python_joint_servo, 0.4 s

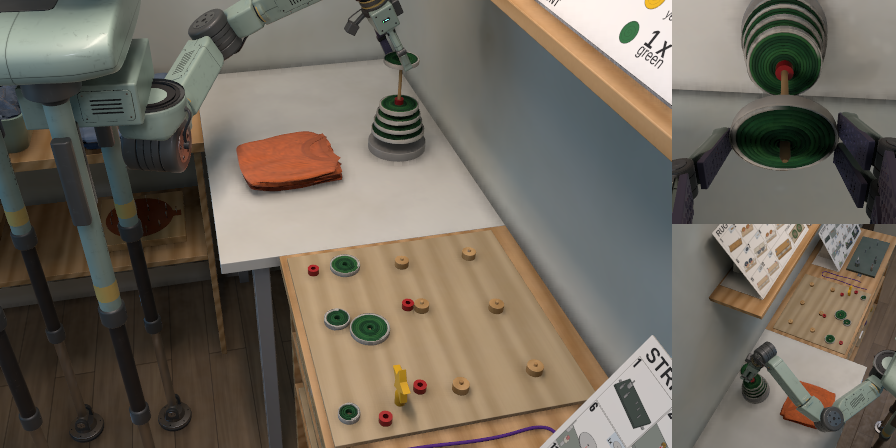R joints -77 100 63 88 91 93 157, 756 300 1046, 43 8 -90, -17 99 0, 82. Torso joints 603. Base. Camera 450 -1233 1728, 8 80 -60, 99 -10 0
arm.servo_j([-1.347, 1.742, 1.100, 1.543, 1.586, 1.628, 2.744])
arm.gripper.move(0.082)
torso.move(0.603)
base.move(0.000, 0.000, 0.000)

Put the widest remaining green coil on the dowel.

arm.servo_j([-1.391, 1.645, 1.177, 1.652, 1.657, 1.548, 2.710])
arm.gripper.move(0.072)
